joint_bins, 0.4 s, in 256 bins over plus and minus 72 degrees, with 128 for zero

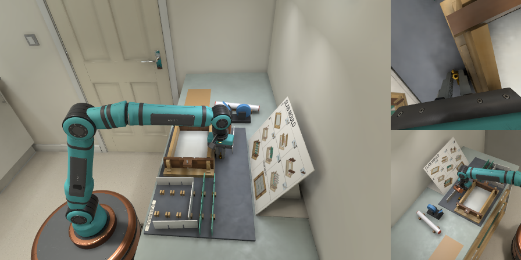R joints 6 15 85 0 80 -70, 807 -81 24, 0 0 -100, -89 45 0, 15. Camera 593 -861 845, 10 77 -63, 98 -19 -7

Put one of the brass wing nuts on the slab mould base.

128 128 121 128 136 128 0
